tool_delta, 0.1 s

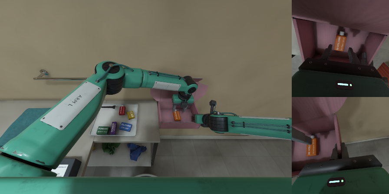R 329 594 381, 0 75 66, 100 1 0, 9. L 211 561 409, 0 100 0, 100 0 -1, 54. Base. Head 0 47. Camera 679, 0 73 68, 100 0 0

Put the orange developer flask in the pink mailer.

R500500500500500500491 L498496473500500500500 B500500500
